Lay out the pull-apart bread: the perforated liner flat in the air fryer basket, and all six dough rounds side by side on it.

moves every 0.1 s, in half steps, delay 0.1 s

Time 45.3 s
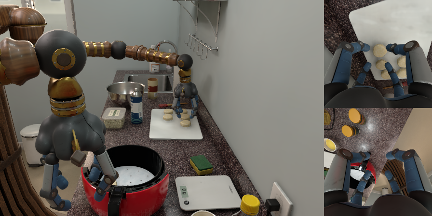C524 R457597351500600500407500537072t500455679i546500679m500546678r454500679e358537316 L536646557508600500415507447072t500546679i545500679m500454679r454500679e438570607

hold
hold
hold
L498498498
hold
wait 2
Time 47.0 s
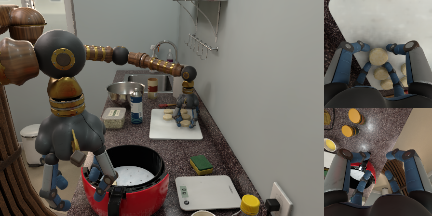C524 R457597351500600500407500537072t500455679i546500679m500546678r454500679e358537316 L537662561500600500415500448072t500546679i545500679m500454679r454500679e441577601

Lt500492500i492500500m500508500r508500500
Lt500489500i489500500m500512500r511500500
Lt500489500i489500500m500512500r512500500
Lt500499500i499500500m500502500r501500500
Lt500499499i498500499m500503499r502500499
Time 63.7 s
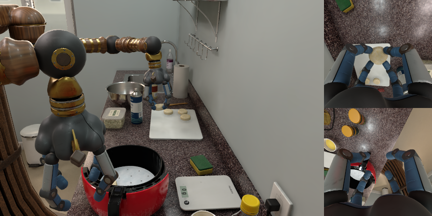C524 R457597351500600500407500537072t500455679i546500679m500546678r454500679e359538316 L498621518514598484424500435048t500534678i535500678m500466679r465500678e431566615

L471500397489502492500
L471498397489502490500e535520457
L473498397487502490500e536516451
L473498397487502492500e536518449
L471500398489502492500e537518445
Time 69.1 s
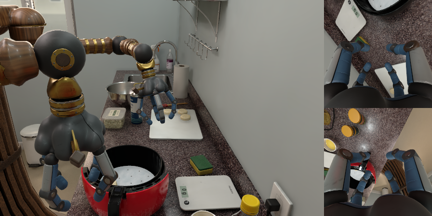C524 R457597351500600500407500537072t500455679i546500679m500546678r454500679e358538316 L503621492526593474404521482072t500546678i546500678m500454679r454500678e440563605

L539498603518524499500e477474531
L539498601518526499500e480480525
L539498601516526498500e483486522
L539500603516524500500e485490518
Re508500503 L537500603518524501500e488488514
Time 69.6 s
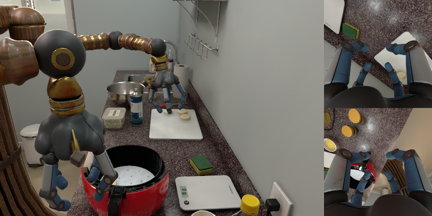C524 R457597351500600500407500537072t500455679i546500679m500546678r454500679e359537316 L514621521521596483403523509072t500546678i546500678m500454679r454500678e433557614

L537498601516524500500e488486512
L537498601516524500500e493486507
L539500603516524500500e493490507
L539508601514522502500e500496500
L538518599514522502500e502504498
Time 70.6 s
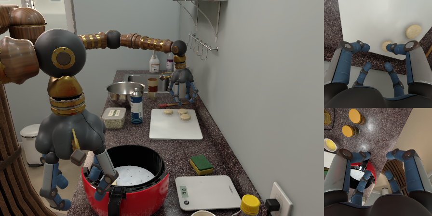C524 R457597351500600500407500537072t500455679i546500679m500546678r454500679e358537316 L534635574513599498415512552072t500546678i546500678m500454679r454500678e430559618

L520562552506508499500
L515548537
L505528519
hold
hold
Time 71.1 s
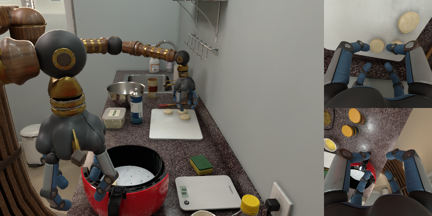C524 R457597351500600500407500537072t500455679i546500679m500546678r454500679e358537316 L538646583513599500417510555072t500546678i546500678m500454679r454500678e430566617

hold
hold
hold
L498498498
L497498495
hold
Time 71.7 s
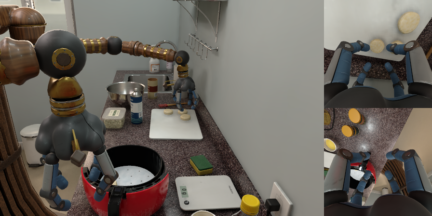C524 R457597351500600500407500537072t500455679i546500679m500546678r454500679e358537316 L538646582513599500417511555072t500546678i546500678m500454679r454500678e430566617

hold
hold
L498522498499500504500e519508481
L499548496501500508500e527518470
L501558494500500512500
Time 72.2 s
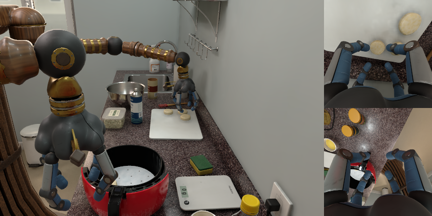C524 R457597351500600500407500537072t500455679i546500679m500546678r454500679e358537316 L538651581510600501417508555072t500546678i546500678m500454679r454500678e432567614

L500556498500500516500
L498544500498498512500
L498530500499498508500
L496512499
L496502497
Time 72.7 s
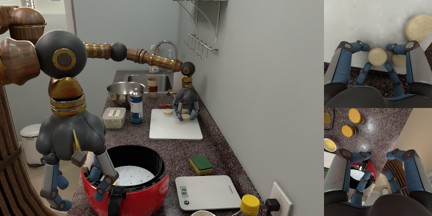C524 R457597351500600500407500537072t500455679i546500679m500546678r454500679e358537316 L538662581499600499416500554072t500546678i546500678m500454679r454500678e438574607

hold
Lt500498500i498500500m500502500r502500500
Lt500493500i493500500m500508500r507500500
Lt500489500i489500500m500511500r511500500
Lt500489500i489500500m500512500r511500500
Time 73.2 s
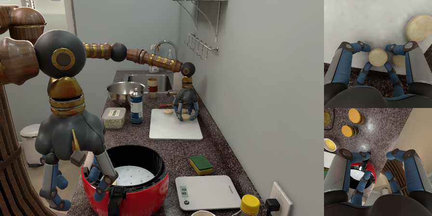C524 R457597351500600500407500537072t500455679i546500679m500546678r454500679e358537316 L538662581500600500416500554060t500540679i540500679m500460679r459500679e438574607

Lt500499500i499500500m500502500r501500500
Lt500499500i499500500m500503499r502500500
Lt500499500i498500500m500503499r502500500
L498502500
L498504500
L496504499r502500499
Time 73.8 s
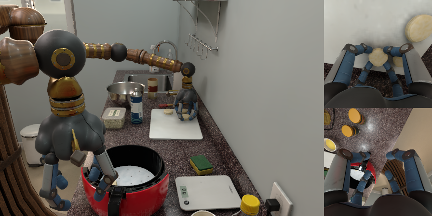C524 R457597351500600500407500537072t500455679i546500679m500546678r454500679e358537316 L538662581500600500416500554050t500535679i535500679m500465679r464500679e438574607

L496502499
L498494500
L498482500501500496500
L496466499501500490500e487480518
L492452499502502488500e484474524
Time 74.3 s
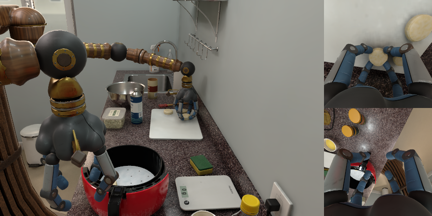C524 R457597351500600500407500537072t500455679i546500679m500546678r454500679e358537316 L538659581503600500416503554049t500535679i535500679m500466679r465500678e436572610

L493442495500502488500e489472521
L493438491500500490500
L492442489
L492452487500500498500
L495472491
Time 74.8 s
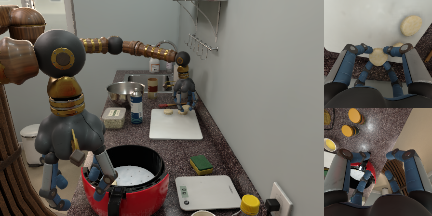C524 R457597351500600500407500537072t500455679i546500679m500546678r454500679e358537316 L537644579511599501417508555049t500535679i535500679m500466679r465500678e432564615

hold
hold
hold
hold
L489474480500502498500
L480450459500508498500e500472500
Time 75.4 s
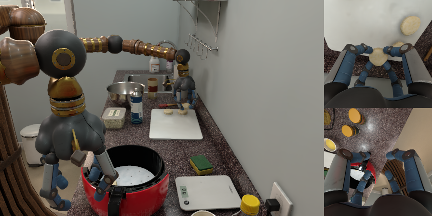C524 R457597351500600500407500537072t500455679i546500679m500546678r454500679e358537316 L537643578511599501417508555049t500535679i535500679m500466679r465500678e431563616

L473436439503520496500e507462497
L469434426505530495500e503464496
L466440420505536495500e507468493
Re510504501 L468450420507536495500e510472489
L467462422507536495500e510476487
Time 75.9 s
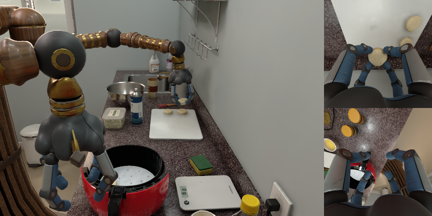C524 R457597351500600500407500537072t500455679i546500679m500546678r454500679e358537316 L529626560516599502433510573049t500535679i535500679m500466679r465500678e431552616

L467476424507536495500e515486482
L469476424507538495500e515484482
L467486426507538495500e517490480
L468490428509536495500e517490480
L470498431509534495500e522496475
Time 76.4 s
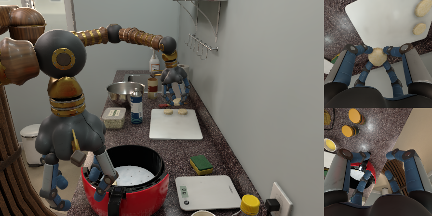C524 R457597351500600500407500537072t500455679i546500679m500546678r454500679e359537316 L521621539522597503463506593049t500535679i535500679m500466679r465500678e434548613

L472498433509536495500e522494473
L472500433509536495500e523492471
L469498435511536494500
L469496437511536494500
L471498437511534496500
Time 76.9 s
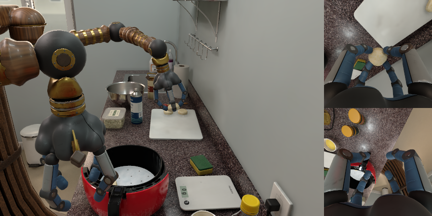C524 R457597351500600500407500537072t500455679i546500679m500546678r454500679e359537316 L514621521529596504496497600049t500535679i535500679m500466679r465500678e439545606

L473500437511534496500e526488461
L473498435511534494500
L471498435513534494500
L471498437513534494500
L471498437515534496500e528486450
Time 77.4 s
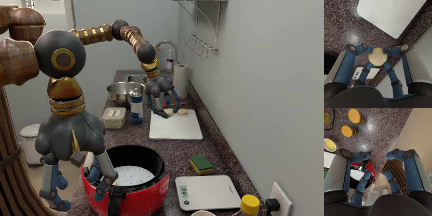C524 R457597351500600500407500537072t500455679i546500679m500546678r454500679e359537316 L507621503535594505528485595049t500535679i535500679m500466679r465500678e445541595

L471498437515534496500e526480445
L471498437515534494500
L471498435515534494500
L471498435515534496500
L470500433515534496500
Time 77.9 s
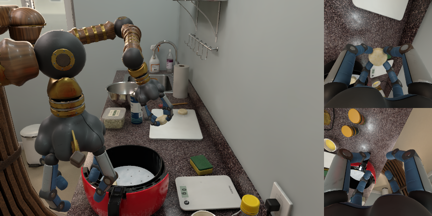C524 R457597351500600500407500537072t500455679i546500679m500546678r454500679e359538316 L500621485541591506555470578049t500535679i535500679m500466679r465500678e452537580

L468500432517534494500e523484427
L468498430517534494500e520478420
L468496428517532494500r501500500
L467498426517532496500
L465498422519532497500
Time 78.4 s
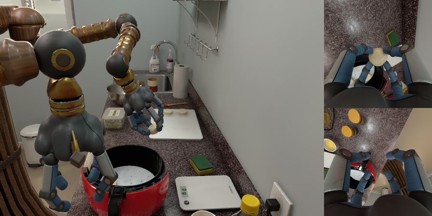C524 R457597351500600500407500537072t500455679i546500679m500546678r454500679e358537316 L492621465547588507574456551049t500535679i535500679m500466679r465500678e457532559

L464502418519532495500t500499500e513494403
L465508414519532495500e508498392
L465524410519530495500m500502500e506512392
L472544415517528496500r501500500e504530393
L486570433509518497500i499500500e505548416
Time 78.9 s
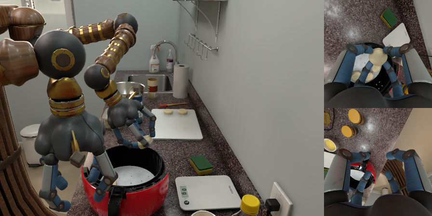C524 R457597351500600500407500537072t500455679i546500679m500546678r454500679e359537316 L483625441553585508583447518048t500534679i535500679m500466679r465500678e459534531

L499590455502506498500r502500500e506564436
L509598481i498500499e506568460
L515592496
L516572504t500499499
L509548505t500499500i499500500
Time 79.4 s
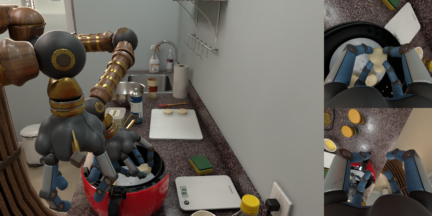C524 R457597351500600500407500537072t500455679i546500679m500546678r454500679e359537316 L485649432554584509583445512047t500534679i533500678m500467679r466500679e460549521

L503524505t500501500i502500500m500499500r499500500
Lt500506500i506500500m500494500r494500500
Lt500509500i509500500m500491500r491500500
Lm500492500
hold
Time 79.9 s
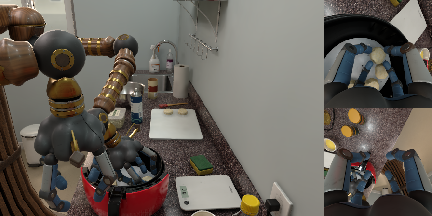C524 R457597351500600500407500537072t500455679i546500679m500546678r454500679e359537316 L486654432554584508583445512060t500540679i540500678m500461679r460500679e461551521

hold
L497498504
hold
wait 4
L499498506
hold
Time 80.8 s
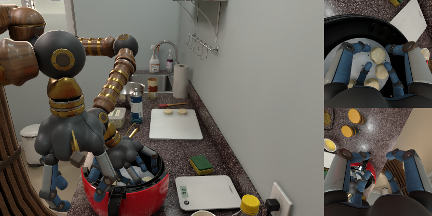C524 R457597351500600500407500537072t500455679i546500679m500546678r454500679e359537316 L486654432554584508583445512065t500543679i542500679m500458679r457500679e461551521

hold
hold
L488478500
L478456499
L476430500e496458499
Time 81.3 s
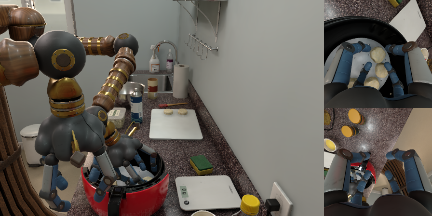C524 R457597351500600500407500537072t500455679i546500679m500546678r454500679e359537316 L484649432554584508583445512065t500543679i543500679m500458679r457500679e460549522

L476410500e494444501
L480400509e494440515
L488402525500500502500e493442531
L500420557499498504500e495450560
L509442586499496506500t500503500i503500500m500497500r497500500e497462589
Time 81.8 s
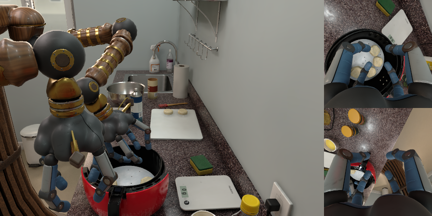C524 R457597351500600500407500537072t500455679i546500679m500546678r454500679e359537316 L480625437553584507583446513065t500543679i543500679m500458679r457500679e459533530

L517466604497496508500e496478607
L520484608497496510500m500497500e491486610
L520494608497496510500e486490607
L520496606497494510500
L520498606497494510500
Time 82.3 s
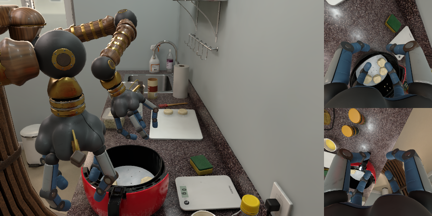C524 R457597351500600500407500537072t500455679i546500679m500546678r454500679e359537316 L485621466546588506587454518071t500545679i545500679m500454679r455500679e456528561

L520498608497494510500e472504603
L520500608497494510500e467502600
L520498608496494512500e461502595
L520498608496494512500e456502590
L522498607496494512500
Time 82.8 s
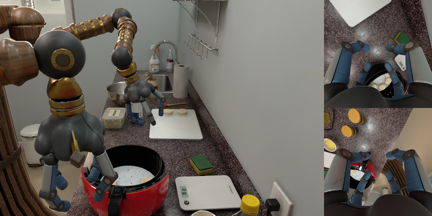C524 R457597351500600500407500537072t500455679i546500679m500546678r454500679e358538316 L491621494537593505590463524072t500545679i545500679m500454679r454500679e445527590

L522500607496492512500
L520498608496492512500e452510574
L520498608496494512500e451506567
L520498606496494512500e455508558
L520500606498492512500e458512552
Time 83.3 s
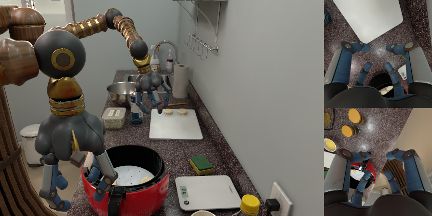C524 R457597351500600500407500537072t500455679i546500679m500546678r454500679e359537316 L497621523526597503592475531072t500545679i545500679m500454679r454500679e431529611

L520498606499492510500e458514548
L520498606499494510500e461514543
L520498606498494512500e464514537
L520500606498492512500e469516532
L520500606499492510500e474516526
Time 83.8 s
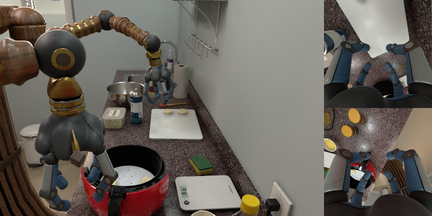C524 R457597351500600500407500537072t500455679i546500679m500546678r454500679e359538316 L503621552515599502592485537072t500545679i545500679m500454679r454500679e419533623

L521504604499494510500e479516521
L519510604499494510500e483520518
L519520602499494508500e492526513
L517530600499494508500e497530510
L516542593501494508500e503534505
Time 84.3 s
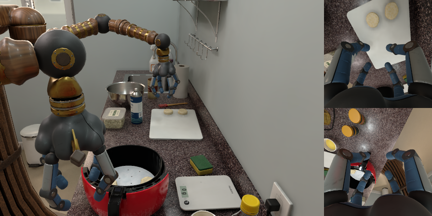C524 R457597351500600500407500537072t500455679i546500679m500546678r454500679e359538316 L508625580505600500590495542072t500545679i545500679m500454679r454500679e413538629

L517554588501496506500e510542501
L514564579501496506500e514546498
L512568569501496504500e515546496
L510558554
L506544537
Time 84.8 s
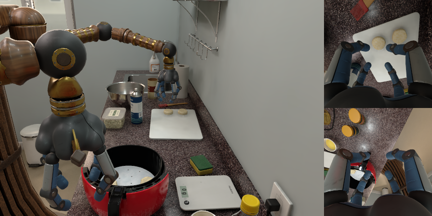C524 R457597351500600500407500537072t500455679i546500679m500546678r454500679e359538316 L513642601499600500589501545072t500545679i545500679m500454679r454500679e414550630

L501524518
hold
L498496500500500500500
hold
L498498498
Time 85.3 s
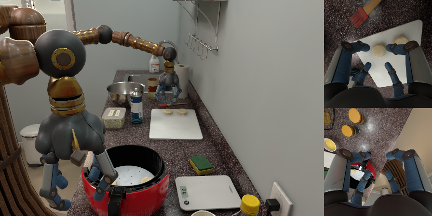C524 R457597351500600500407500537072t500455679i546500679m500546678r454500679e359537316 L513646604500600500589501545072t500545679i545500679m500454679r454500679e414552630

hold
hold
L496498497
L497496495
hold
hold
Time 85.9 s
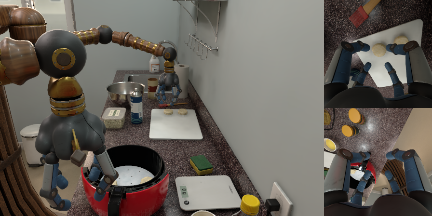C524 R457597351500600500407500537072t500455679i546500679m500546678r454500679e359538316 L513646603500600500589500545072t500545679i545500679m500454679r454500679e414552630

hold
L497522493
L498546490e511522492
L498560490
L497556493502500498500
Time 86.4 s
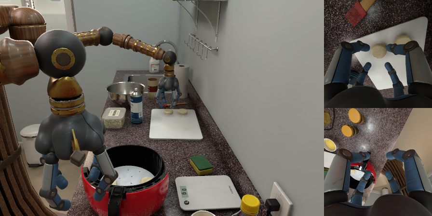C524 R457597351500600500407500537072t500455679i546500679m500546678r454500679e359537316 L513654602499600500589501545072t500545679i545500679m500454679r454500679e416556630

L496546497
L496532499
L498514500
L496502497
hold
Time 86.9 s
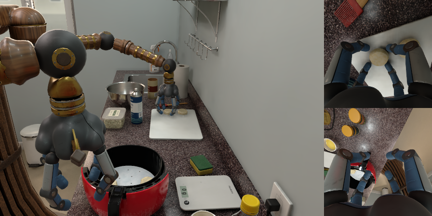C524 R457597351500600500407500537072t500455679i546500679m500546678r454500679e359537316 L513662601500600500589500545072t500545679i545500679m500454679r455500679e416561629

Lt500497500i498500500m500503500r503500500
L498498500t500492500i492500500m500509500r508500500
Lt500488500i489500500m500512500r512500500
Lt500489500i488500500m500512500r512500500
Lt500499499i498500499m500502499r503500499
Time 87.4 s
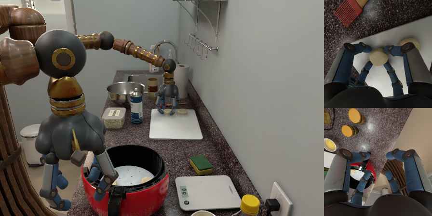C524 R457597351500600500407500537072t500455679i546500679m500546678r454500679e359537316 L513662601500600500589500545051t500535679i536500679m500464679r463500679e416561629

Lt500498499i498500499m500503499r503500499
Li498500500m500503499r503500499
L498502500t500497500i497500500
L498504500
hold
L498502500
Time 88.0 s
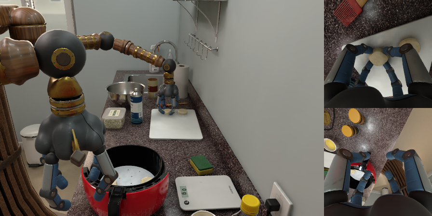C524 R457597351500600500407500537072t500455679i546500679m500546678r454500679e359537316 L513662601500600500589500545047t500534679i534500679m500467679r465500679e416562629

L498494500
L498482500e505488497
L496466499e502478498
L496452497e502478500
L497440493e505470497
